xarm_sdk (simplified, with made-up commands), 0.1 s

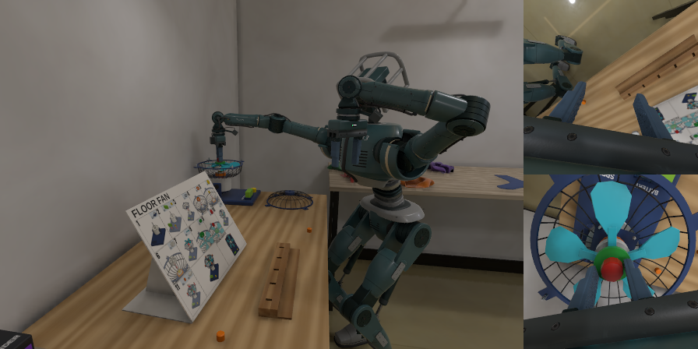R 556 -515 213, -1 -1 -100, 2 100 -1, 37. L 369 301 331, 0 -1 -100, 99 16 0, 68. Base. Camera 914 1059 507, -34 -91 -23, -94 35 0
right.set_servo_cartesian([556.5, -515.4, 212.9, -179.6, -0.4, 178.8])
right.set_gripper_position(287)
left.set_servo_cartesian([368.9, 301.2, 330.9, 179.8, 0.5, 99.2])
left.set_gripper_position(526)
base.move(0.0, 0.0, 0.0)

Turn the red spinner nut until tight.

right.set_servo_cartesian([556.5, -515.3, 213.0, -180.1, -0.3, 206.3])
left.set_servo_cartesian([368.8, 301.1, 331.0, 179.8, 0.4, 99.2])
